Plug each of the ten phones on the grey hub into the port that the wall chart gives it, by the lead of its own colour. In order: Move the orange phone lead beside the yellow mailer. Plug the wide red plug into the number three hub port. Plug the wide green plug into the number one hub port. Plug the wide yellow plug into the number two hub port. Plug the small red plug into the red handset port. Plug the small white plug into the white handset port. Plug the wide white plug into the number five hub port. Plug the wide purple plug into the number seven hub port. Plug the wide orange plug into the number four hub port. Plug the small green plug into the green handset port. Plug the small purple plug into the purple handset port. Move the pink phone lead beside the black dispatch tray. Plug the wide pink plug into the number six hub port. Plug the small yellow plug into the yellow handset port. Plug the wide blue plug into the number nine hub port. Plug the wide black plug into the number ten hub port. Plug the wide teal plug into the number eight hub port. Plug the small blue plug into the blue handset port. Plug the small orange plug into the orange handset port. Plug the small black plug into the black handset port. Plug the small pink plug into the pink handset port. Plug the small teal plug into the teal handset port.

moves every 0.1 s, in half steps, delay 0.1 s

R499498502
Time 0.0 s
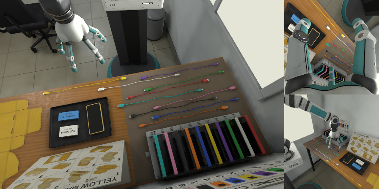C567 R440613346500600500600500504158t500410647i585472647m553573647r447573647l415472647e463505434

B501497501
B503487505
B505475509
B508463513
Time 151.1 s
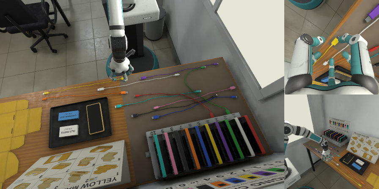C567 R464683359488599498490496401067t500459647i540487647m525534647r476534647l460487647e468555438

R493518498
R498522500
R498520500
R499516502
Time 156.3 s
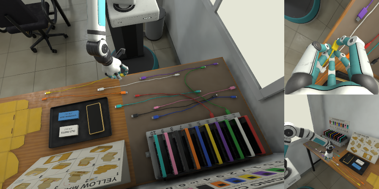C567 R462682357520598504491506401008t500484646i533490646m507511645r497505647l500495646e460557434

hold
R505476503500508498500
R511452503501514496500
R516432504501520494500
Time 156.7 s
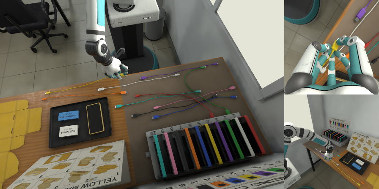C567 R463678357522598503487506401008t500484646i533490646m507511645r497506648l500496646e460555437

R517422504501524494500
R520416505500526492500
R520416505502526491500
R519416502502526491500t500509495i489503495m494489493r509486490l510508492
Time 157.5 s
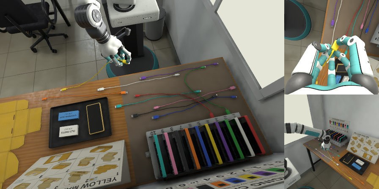C567 R471643358531595492450509414007t500485646i533490646m507511645r497506648l500496646e464547458

R512418497496536491500
R512418497496536491500
R514420497496534491500
R515424492496534491500
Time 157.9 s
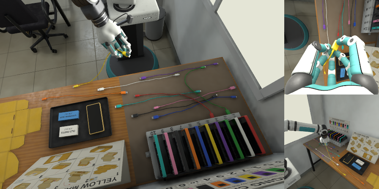C567 R474628357534592482432511428008t500484646i533489646m507511645r496506648l500496646e465546466

R518426489498534490500
R523428484496526491500t500509496m494490494r510486490l510508493
R529428476492516492500t500508496r509487490l509507493
R536432469492512492500
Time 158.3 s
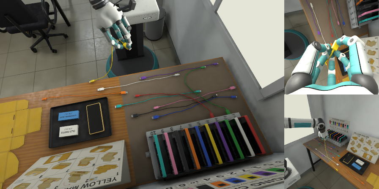C567 R479610353535589470417514446008t500485646i533489646m507511645r496506648l500496646e466545473

R541438465491512490500r509486491l510507494
R547444466491512490500t500509495m494490493r510485490l510508493
R556450470489510490500
R566460475492506492500m494490494r510486491l510507493
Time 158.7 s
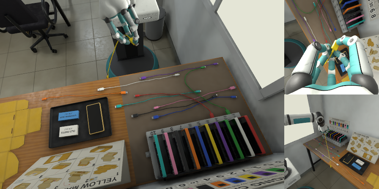C567 R489596345537584461413517453007t500485646i533489646m506511645r496506649l501496647e466545471

R574472482494502493500i488504496m494490494r510485490l510508493
R579484487494498493500m494491494r512484489l510507493
R581492492495496495500t500511495i493503497m493490493r513482487l512508492
R582496496495494495500t500512493i492503496m492488491r515480485l514509490
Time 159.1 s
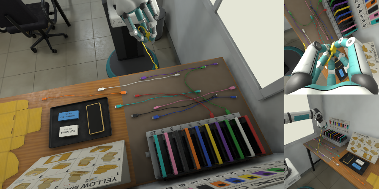C567 R506591341541581457414519453006t500485646i525492644m506509644r495506650l502497646e468546468

R582498498495494495500
R582500500495496495500t500512493i491503496m491488491r515480486l515509490
R581500501497496495500
R572500501497496497500i492503496
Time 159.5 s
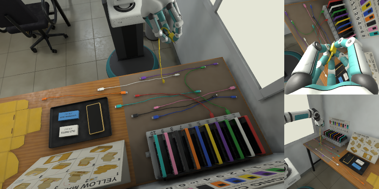C567 R525591340544578456416519450005t500486646i525492643m506508644r495505650l502497647e470546465

R560500500497496497500
R543498500497496497500r516480485
R527498502
R511498503
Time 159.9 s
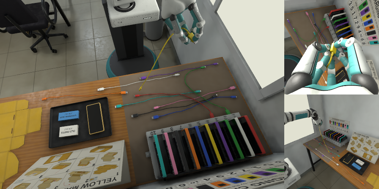C567 R537592339546577456417520447005t500486646i524492643m506508644r495505650l503497646e472547462

hold
hold
R496498501
hold
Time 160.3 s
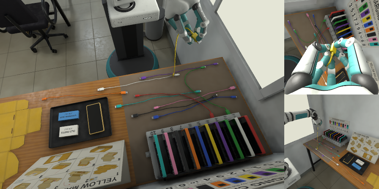C567 R539592339547577456418520447005t500486646i524492643m506508644r496505650l503497646e473547462

hold
hold
R494496501
hold
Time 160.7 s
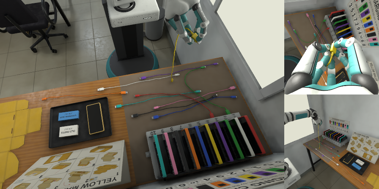C567 R539592339547577456418520447005t500486646i524492643m506508644r496505650l503497646e473547462

hold
hold
hold
hold
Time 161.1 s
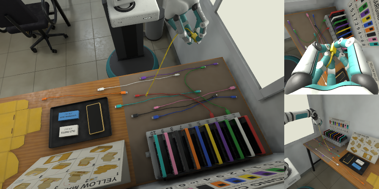C567 R538592339547577456418520447005t500486646i524492643m506508644r496505650l503497646e473547462

hold
hold
hold
hold
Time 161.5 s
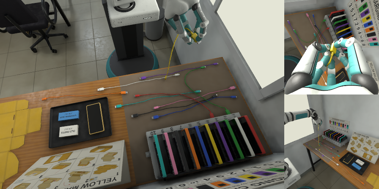C567 R538592339547577456418520447005t500486646i524492643m506508644r496505650l503497646e473547462

hold
hold
hold
hold
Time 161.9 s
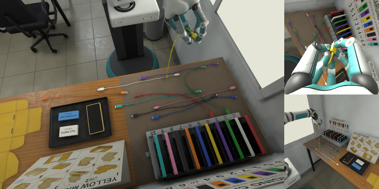C567 R538592339547577456418520447005t500486646i524492643m506508644r496505650l503497646e473547462

hold
hold
hold
hold
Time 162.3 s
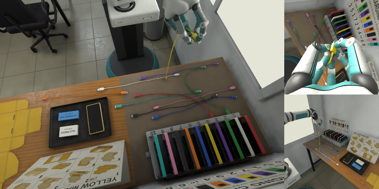C567 R538592339547577456418520447005t500486646i524492643m506508644r496505650l503497646e473547462

hold
hold
hold
R504498524500494502500
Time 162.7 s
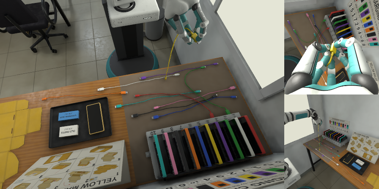C567 R538592339547577456418520447005t500486646i524492643m506508644r496505650l503497646e473547462

R510498549503488503500
R515498568505484505500
R521502575506482507500
R531518568506480509500
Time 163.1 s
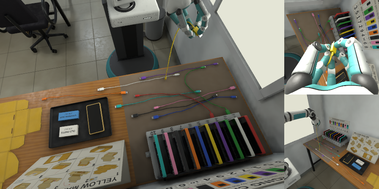C567 R541592348548579461421519441005t500486646i524492643m506508644r496505650l503497646e471546466

R542534553506480509500
R551548533504480509500
R554556518504480507500
R556560509506482507500
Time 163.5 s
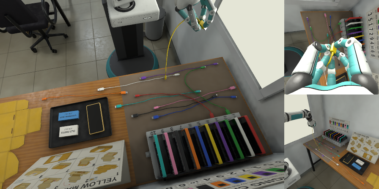C567 R552601360547584472431516430005t500486646i524492643m506508644r496505650l503497646e473546466

R554562503504484507500
R554562501504484507500
R556560503503484505500
R554562503501484506500
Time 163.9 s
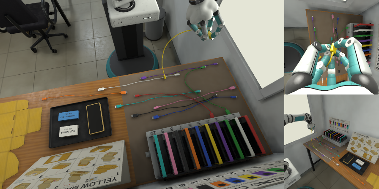C567 R565615361545587481439515422005t500486646i524492643m506508644r496505650l503497646e481549456

R554562501501484506500
R551564500503484505500
R547566499503486505500
R543568500502486508500
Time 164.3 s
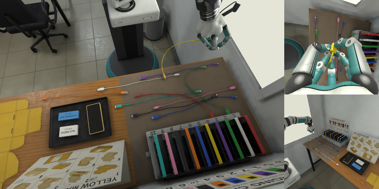C567 R575627361543589488447514416005t500486646i524492643m506508644r496505650l503497646e488553449

R541570498502488508500
R536574495500490508500
R532576494500490510500
R527576493500490510500
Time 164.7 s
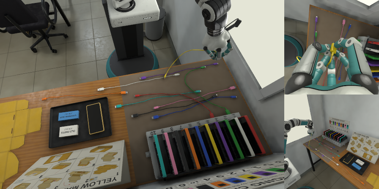C567 R585644360538592493454512412005t500486646i524492643m506508644r496505650l503497646e498560441

R525578494500490510500
R525578494500490510500
R525578492500490510500
R525578494502492510500
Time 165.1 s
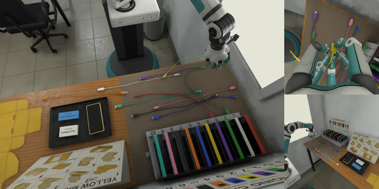C567 R592664358529596497461509408005t500486646i524492643m506508644r496505650l503497646e509572431

R525578494500492510500
R523576494500494510500
R522572497500498508500
R518556498500500508500
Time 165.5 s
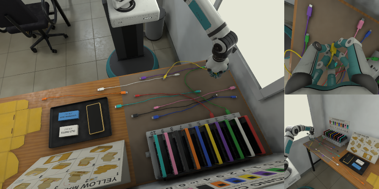C567 R597681357521598500466507406005t500486646i524492643m506508644r496505650l503497646e518585425

R512538499499500506500
R504518501
R500504502
hold
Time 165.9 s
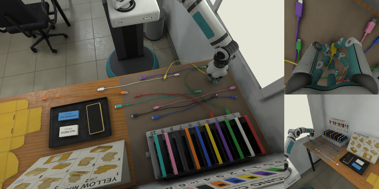C567 R600689356517598500465506406005t500486646i524492643m506508644r496505650l503497646e521590424

hold
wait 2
Rt500508495i495502497m494492493r512484488l510507493
Rt500493500i504499501m504506500r499502497l489500502
Rt500479501i514496503m516522502r484523499l464492502
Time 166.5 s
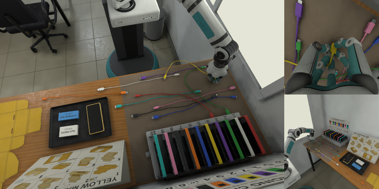C567 R600689356518598500465506406007t500484646i525491643m507509644r495506650l503497646e521590424

Rt500475501i518495504m519527503r479530497l458490501
Rt500476501i516495503
Ri509497501r487518498l476493499
Rt500494500i503499500r491512498l488497499
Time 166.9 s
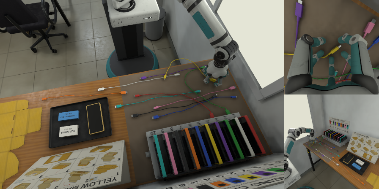C567 R600689356518598500465506406067t500457647i542486647m525534647r477532647l464488647e521590424

Rr494509498
Rr495506499
hold
Rr501499501
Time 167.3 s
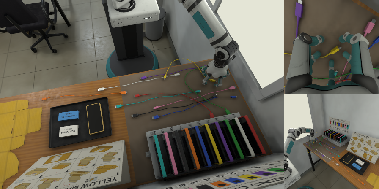C567 R600689356518598500465506406076t500455647i543486647m526536647r471540645l458486647e521590424

Rr502498501
Rr502497501
Rr502497501
Rr502497501
hold
Rr502497501
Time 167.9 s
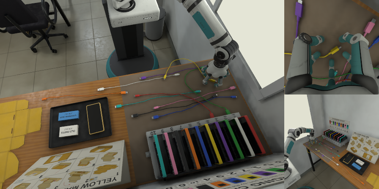C567 R600689356517598499465506406073t500455647i543486647m526536647r474537647l458486647e521590424

Rr501498500
R498496500
R498492500
R500482502
R506472501r500501500
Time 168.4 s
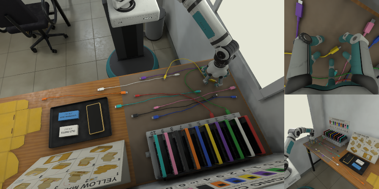C567 R600687356518598500465506406072t500455647i543486647m526536647r474535647l458486647e521590424

R511466501
R511462501
R508466500
R502482501r499500500
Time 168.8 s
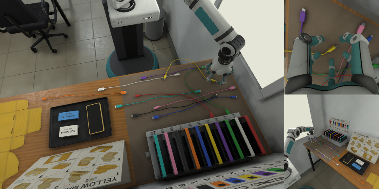C567 R602681356518598500465506406073t500455647i543486647m526536647r474536647l458486647e521589425

hold
hold
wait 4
R485502499499510506500
R472508497501520514500
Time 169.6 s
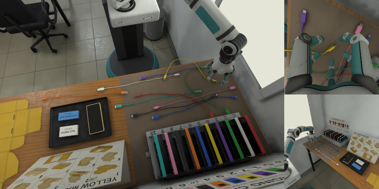C567 R603680356518598500465506406073t500455647i543486647m526536647r474536647l458486647e521589425

R468512494504524517500
R465514492504526517500
R465514492502526518500
R466510494502524518500
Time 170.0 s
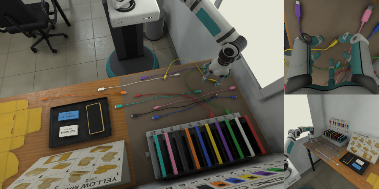C567 R596683355506600500449503414073t500455647i543486647m526536647r474536647l458486647e522592424

R472508497503520514500
R481508497502514508500
R489512499499506504500
R495520503
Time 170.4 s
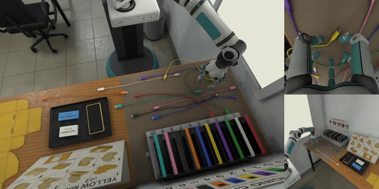C567 R590686353496600502436499423073t500455647i543486647m526536647r474536647l458486647e523596422

R500516508
R503504512500500500500
R503492514
R504488516
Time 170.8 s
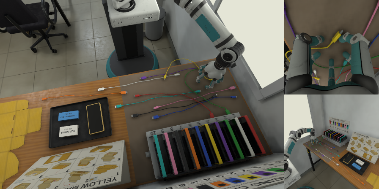C567 R591689355495600502436498423073t500455647i543486647m526536647r474536647l458486647e524596422

R504488516
R502492516
R502494516
R504496517
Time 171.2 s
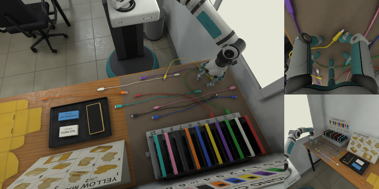C567 R592687358495600501436498423073t500455647i543486647m526536647r474536647l458486647e524594424

R504500517
R504504516
hold
R501498504
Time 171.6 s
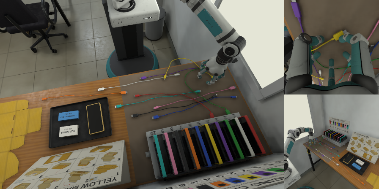C567 R593688361495600502436498423073t500455647i542486647m526536647r474536647l458486647e524593425

R512486497
R525472494
R533464492
R531466492
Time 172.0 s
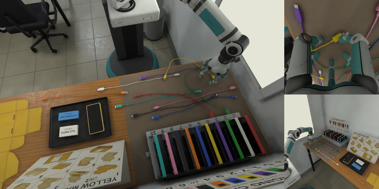C567 R597684360495600502436498423073t500455647i542486647m526536647r474536647l458486647e527597425

R517480496
R504492499
hold
hold
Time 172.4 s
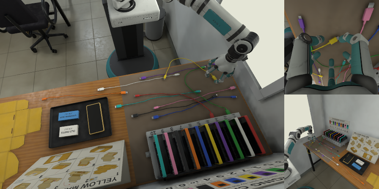C567 R601681359495600502436498423073t500455647i542486647m526536647r474536647l458486647e528601424

hold
R495502505500512500500
R494508510500522500500
R495510512500528500500
R495510512500532498500
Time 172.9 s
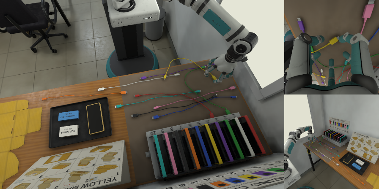C567 R601682360495600502430498428073t500455647i542486647m526536647r474536647l458486647e528600424

R494510510500530498500
R494510510500526500500
R496508507500522500500
R496506507500516500500
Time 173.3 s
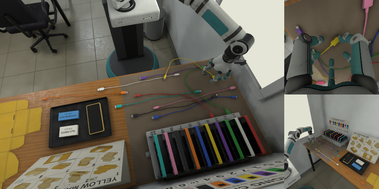C567 R600685361496600503416498446073t500455647i542486647m526536647r474536647l458486647e527598425

R495512505500508500500
R497518503
R499520502
R498516500
